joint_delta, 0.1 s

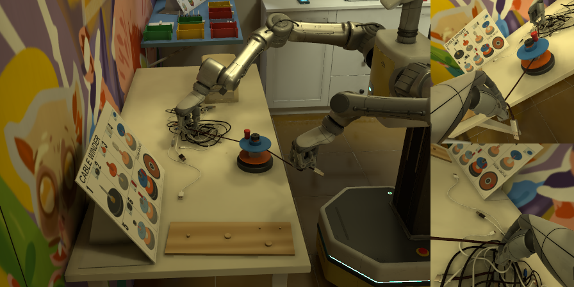R joints 101 20 -101 63 89 -40 42, 813 91 37, 0 0 -100, 87 50 0, 0, tips 19 47 122, 20 56 124, 7 48 68, -11 47 60. L joints 122 114 -123 127 -105 54 -133, 459 409 76, 0 -1 -100, -99 -10 0, 0, tips 19 -49 123, 19 -61 124, 7 -49 68, -11 -46 60. Torso joints 479. Base. Camera 707 1554 838, 1 -86 -50, -100 1 -3

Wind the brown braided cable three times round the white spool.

R499500501498502499497500t504527485i506474481m500500500r500500500 L478489497428533462431501t504473483i506526482m500500500r500501501 B500500500
